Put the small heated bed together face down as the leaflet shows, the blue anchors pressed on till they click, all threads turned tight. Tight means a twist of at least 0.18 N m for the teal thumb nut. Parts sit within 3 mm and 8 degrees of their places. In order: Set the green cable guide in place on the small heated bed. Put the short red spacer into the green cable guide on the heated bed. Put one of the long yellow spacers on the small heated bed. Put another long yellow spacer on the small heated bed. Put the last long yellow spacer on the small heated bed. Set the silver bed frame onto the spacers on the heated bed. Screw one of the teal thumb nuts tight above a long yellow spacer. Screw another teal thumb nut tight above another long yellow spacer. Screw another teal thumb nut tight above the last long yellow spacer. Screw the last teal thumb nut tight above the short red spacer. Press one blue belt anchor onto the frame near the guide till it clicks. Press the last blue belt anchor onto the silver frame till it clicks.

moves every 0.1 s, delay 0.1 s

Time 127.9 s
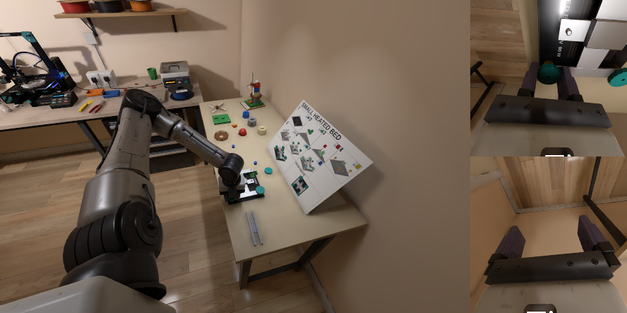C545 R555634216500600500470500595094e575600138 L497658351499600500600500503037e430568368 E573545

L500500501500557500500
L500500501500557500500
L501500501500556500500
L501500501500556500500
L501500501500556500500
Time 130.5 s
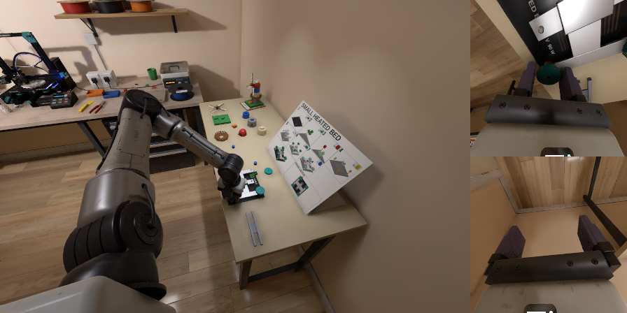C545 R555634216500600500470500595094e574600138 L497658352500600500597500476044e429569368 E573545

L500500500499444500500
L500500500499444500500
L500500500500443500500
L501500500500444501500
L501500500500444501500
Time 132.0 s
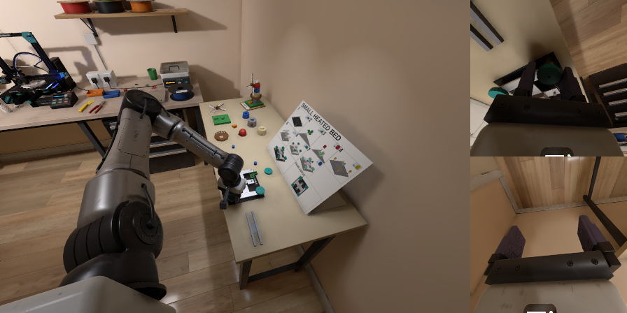C545 R555634216500600500470500595094e574600138 L497658352500600500403500523044e429569368 E573545

L500500500500443500500
L500500500500444500500e497503500
L500500500500444500500
L500500499500445500500
L499500500500462500500
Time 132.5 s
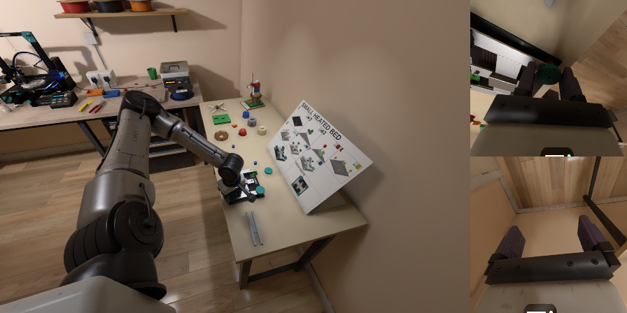C545 R555633216500600500470500595094e575600138 L497658352500600500423500436044e429569368 E573545

L500500500500484500500
hold
L500500500500500500460
L500500500500500500460
L500500500500500500460
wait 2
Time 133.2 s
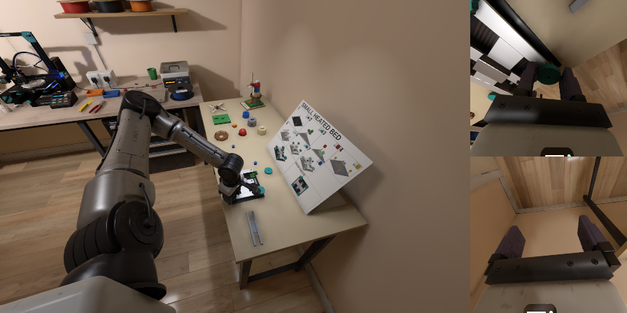C545 R555634216500600500470500595094e575600138 L497658352500600500441500420044e429569368 E573545

L500500500500500500490
L500500500500501500490
L500500500500518500490
L500500500500540500500
L500500500500553500500
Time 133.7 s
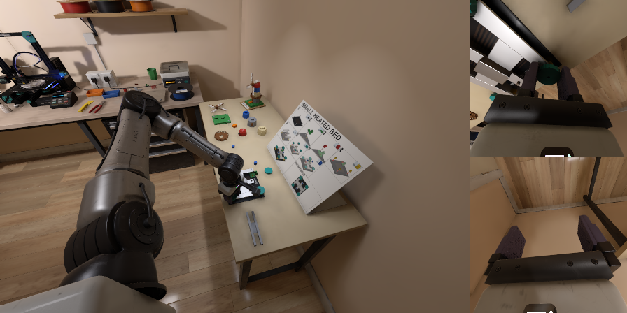C545 R555634216500600500470500595094e575600138 L497658351500600500427500431036e429569368 E573545

L500500500500556500500
L500500500500557500500
L500500500500557500500
L500500500500557500500
L500500500500556500500
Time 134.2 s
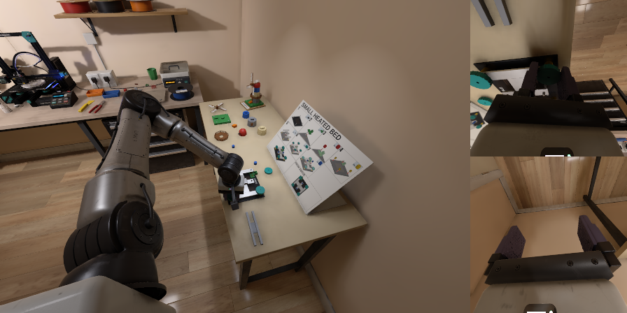C545 R555634216500600500470500595094e575600138 L497658351500600500401500516036e429569368 E573545

L500500500500556500500
L500500500500556500500
L500500500500557500500
L500500500500557500500
L500500500500556500500
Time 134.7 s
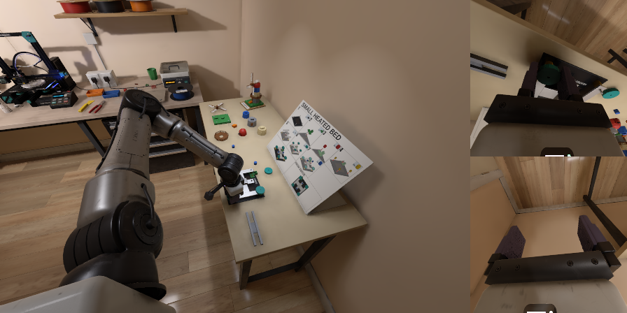C545 R555634216500600500470500595094e575600138 L497658352500600500462500592036e429568368 E573545

L500500500500556500500
L500500500500557500500
L500500500500557500500
L500500500500556500500
L500500500500556500500
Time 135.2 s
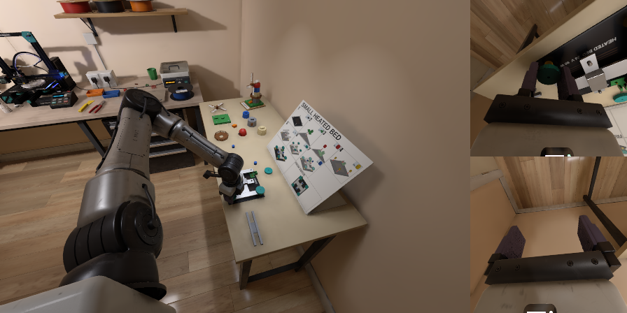C545 R555633216500600500470500595094e575600138 L497658352500600500559500581036e429568368 E573545

L500500500500557500500
L500500500500557500500
L500500500500557500500
L500500500500556500500e498502500
L500500500500556500500
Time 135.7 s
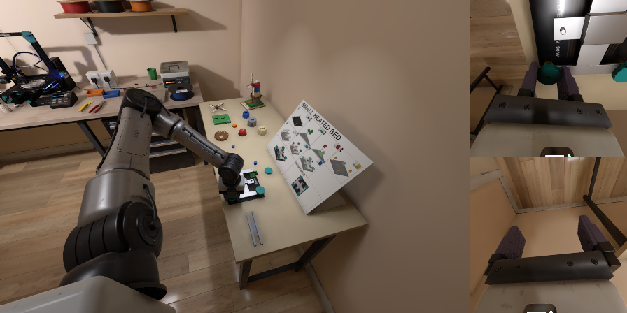C545 R555634216500600500470500595094e575600138 L497658352500600500600500492036e430568368 E573545

L500500500500556500500
L500500500500557500500
L500500500500557500500
L500500500500556500500
L500500500500555500500
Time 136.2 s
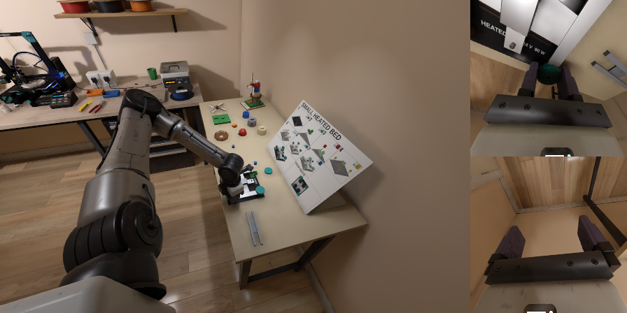C545 R555633216500600500470500595094e575600138 L497658352500600500545500411036e430568368 E573545

L500500500500538500500
L500500500500517500500
hold
hold
L500500500500499500510
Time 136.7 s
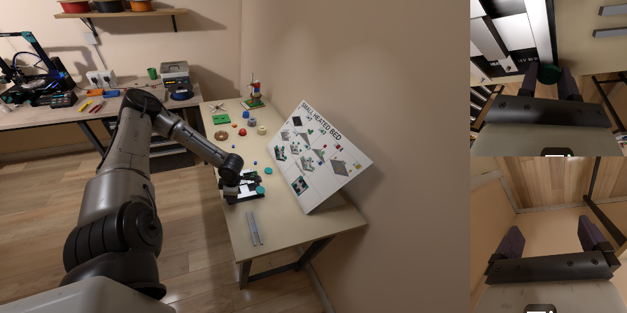C545 R555633216500600500470500595094e575600138 L497658352500600500492500400036e430568368 E573545

L500500500500499500508
hold
hold
L500500500500499500500
L500500500500482500500
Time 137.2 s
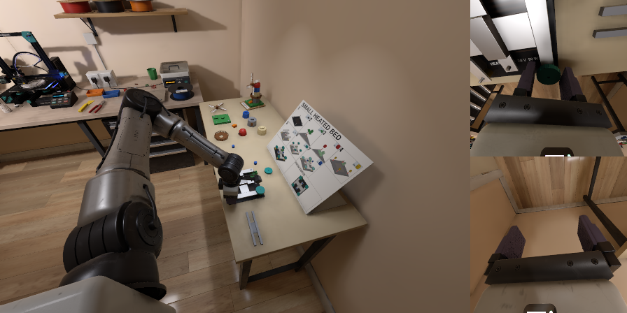C545 R555633216500600500470500595094e575600138 L497658352500600500493500400044e430568368 E573545

L500500500500460500500
L500500500500447500500
L500500500500444500500
L500500500500444500500
L500500500500444500500
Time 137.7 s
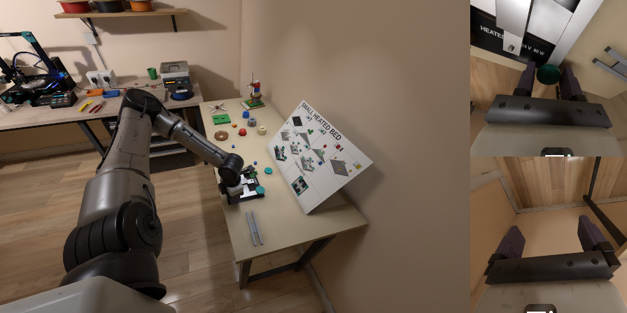C545 R555633216500600500470500595094e575600138 L497658352500600500557500418044e430568368 E573545

L500500500500443500500
L500500500500443500500
L500500500500443500500
L500500500500443500500
L500500500500444500500
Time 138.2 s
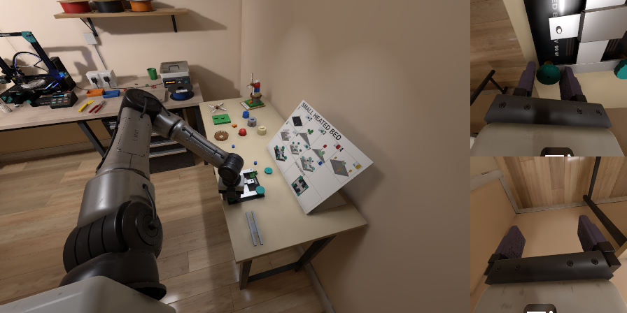C545 R555633216500600500470500595094e575600138 L497658352500600500600500506044e430568368 E573545

L500500500500444500500
L500500500500444500500
L500500500500444500500
L500500500500443500500
L500500500500443500500
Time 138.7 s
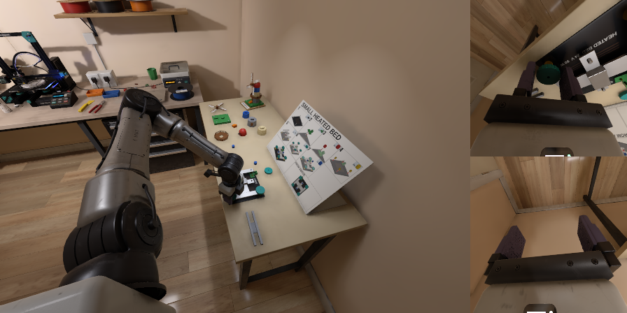C545 R555633216500600500470500595094e575600138 L497658352500600500547500588044e429568368 E573545

L500500500499444500500
L500500500499444500500
L500500500500443500500
L500500500500443501500
L500500500500444500500
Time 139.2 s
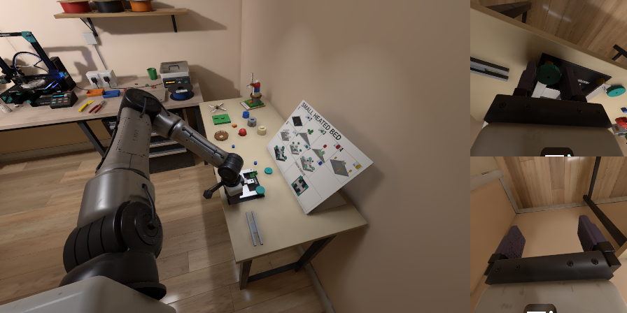C545 R555633216500600500470500595094e575600138 L497658352500600500441500580044e429568368 E573545

L500500500500444500500
L500500500500443500500e497503500
L500500500500443500500
L501499500500444500500
L500500500500444500500
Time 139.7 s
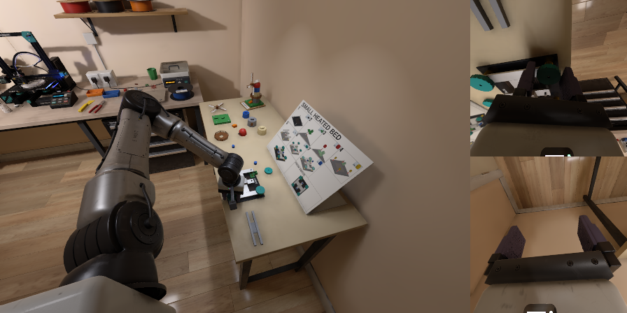C545 R555633216500600500470500595094e575600138 L497658352500600500400500491044e429569368 E573545

L500500500500444500500
L499500499500445500500
L499500499500462500500
L500500500500483500500
hold
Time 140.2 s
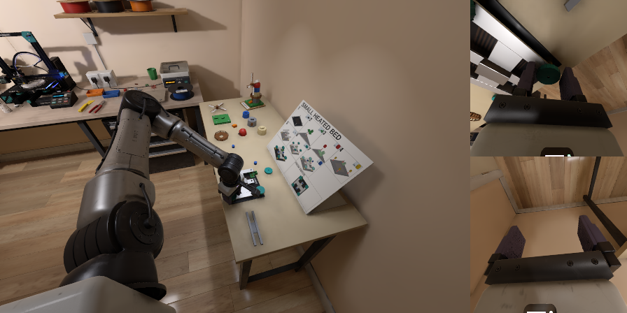C545 R555633216500600500470500595094e575600138 L497658351500600500440500420044e429569368 E573545

L500500500500500500460
L500500500500501500460
L500500500500501500460
hold
hold
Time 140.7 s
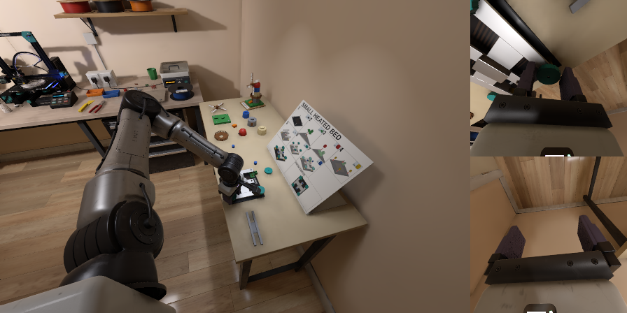C545 R555633216500600500470500595094e575600138 L497658352500600500441500419044e429569368 E573545

L500500500500500500463
L500500500500501500500
L500500500500518500500
L500500500500540500500
L500500500500553500500
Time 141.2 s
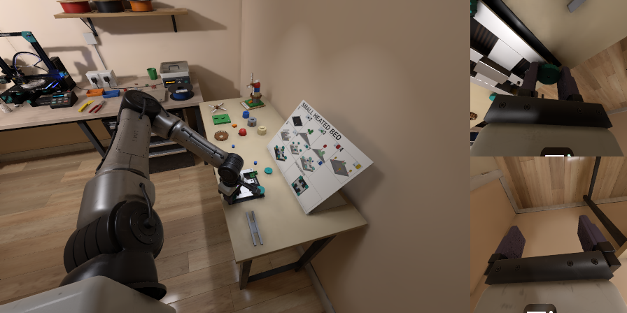C545 R555633216500600500470500595094e575600138 L497658351500600500434500425036e429569368 E573545

L500500500500556500500
L500500500500556500500
L500500500500556500500
L500500500500556500500
L500500500500557500500
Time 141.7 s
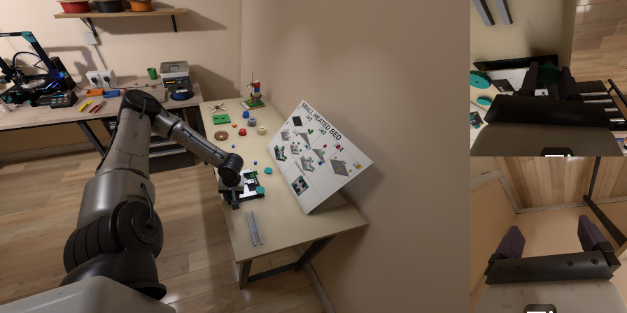C545 R555633216500600500470500595094e575600138 L497658351500600500401500514036e429569368 E573545

L500500500500557500500
L500500500500557500500
L500500500500556500500
L500500500500556500500
L500500500500557500500
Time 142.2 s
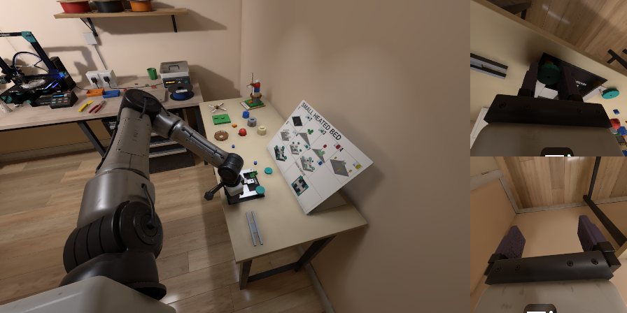C545 R555633216500600500470500595094e575600138 L497658351500600500461500592036e429568368 E573545

L500500500500557500500
L500500500500557500500
L500500500500556500500
L500500500500556500500
L500500500500557500500
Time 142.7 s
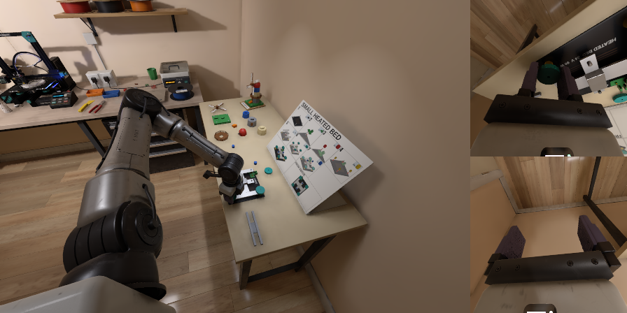C545 R555633216500600500470500595094e575600138 L497658352500600500558500582036e430568368 E573545

L500500500500557500500e498503500
L500500500500557500500
L500500500500556500500
L500500500500556500500
L500500500500557500500
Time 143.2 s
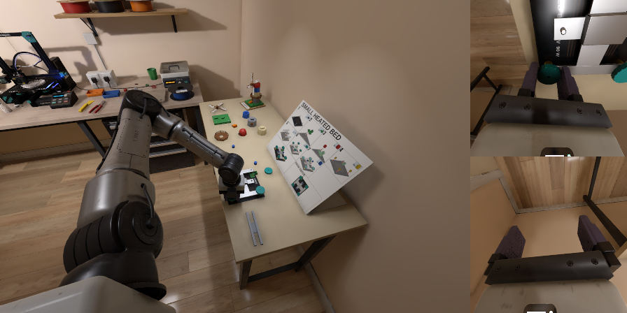C545 R555634216500600500470500595094e575600138 L497658352500600500600500493036e429569368 E573545

L500500500500557500500
L500500500500556500500
L500500500500556500500
L500500500500557500500
L500500500500555500500
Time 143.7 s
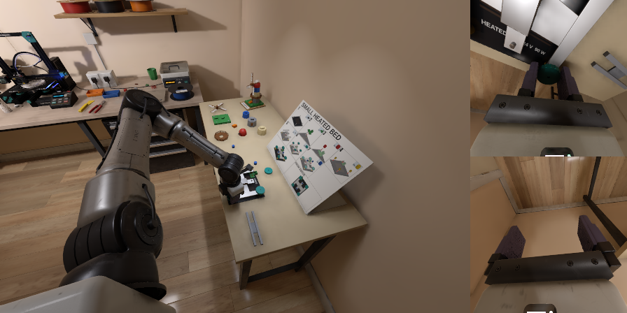C545 R555634216500600500470500595094e575600138 L497658352500600500546500411036e429568368 E573545

L500500500500538500500
L500500500500516500500
hold
hold
L500500500500500500510
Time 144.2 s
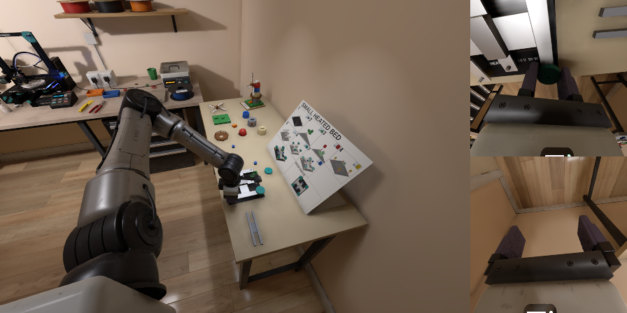C545 R555634216500600500470500595094e574600138 L497658352500600500493500400036e430568368 E573545

L500500500500500500508
hold
hold
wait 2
L500500500500492500500
L500500500500471500500
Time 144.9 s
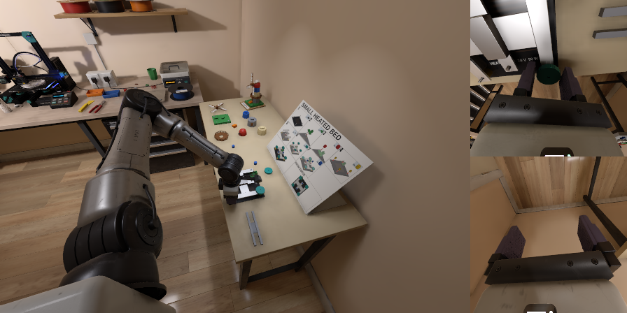C545 R555634216500600500470500595094e574600138 L497658352500600500494500400044e430568368 E573545

L500500500500452500500
L500500500500445500500
L500500500500444500500
L500500500500443500500
L500500500500443500500
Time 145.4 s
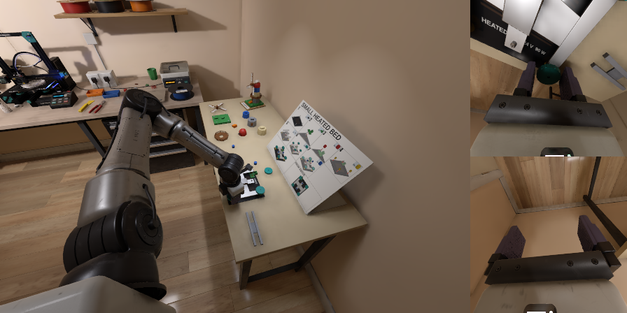C545 R555634216500600500470500595094e574600138 L497658352500600500566500424044e430568368 E573545

L500499500500443500500
L500499500500444500500
L500500500500444500500
L500500500500444500500
L500500500500443500500
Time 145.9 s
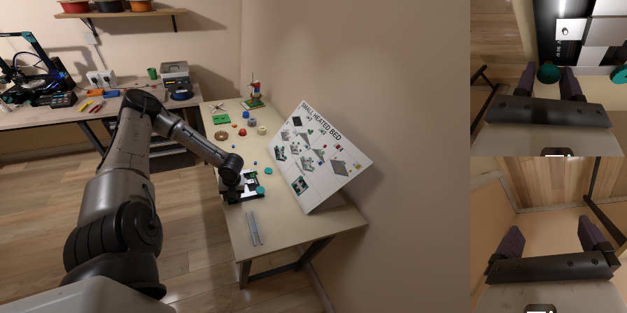C545 R555634216500600500470500595094e574600138 L497658352500600500599500517044e429568368 E573545

L500499500500443500500
L500499500500444500500
L500500500500444500500
L500500500500443500500
L500500500500443500500
